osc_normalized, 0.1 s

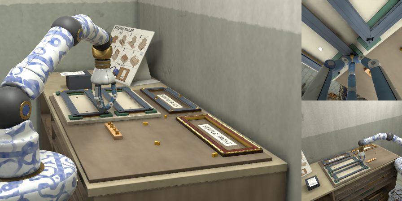R 408 506 67, 0 0 -100, 26 -97 0, 3, tips 0 -9 146, 10 5 146, -7 4 146. Base. Camera 47 -1295 554, 28 93 -25, 96 -29 0

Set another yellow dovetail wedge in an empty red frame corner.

[0.000, 0.000, 0.000, 0.000, 0.000, 0.000, 1.00, 0.000, 0.000, 0.000, 0.000, 0.000, 0.000, 0.000, 0.000, 0.000, 0.000, 0.000, 0.000]
